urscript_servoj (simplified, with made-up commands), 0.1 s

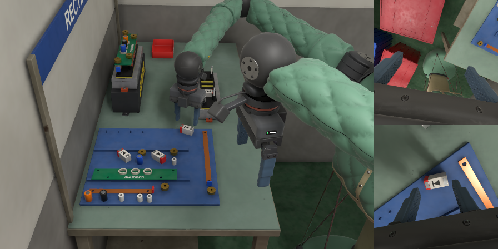R joints 112 67 -110 125 -84 85 1, 615 -333 66, 0 0 -100, -83 57 0, 56. L joints 135 50 -104 114 -56 97 -117, 606 208 368, 0 0 -100, 0 -100 0, 110. Torso joints 506. Base. Camera 853 729 876, -17 -77 -61, -98 21 2
right: servoj([1.9530, 1.1692, -1.9200, 2.1877, -1.4594, 1.4866, 0.0183])
right: rq_move(125)
left: servoj([2.3531, 0.8695, -1.8212, 1.9880, -0.9802, 1.7011, -2.0468])
left: rq_move(0)
set_torso([0.506])
set_base([0.000, 0.000, 0.0000])

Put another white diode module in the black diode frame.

right: servoj([1.9493, 1.1698, -1.9211, 2.1898, -1.4634, 1.4837, 0.0201])
set_base([0.000, 0.000, 0.0001])
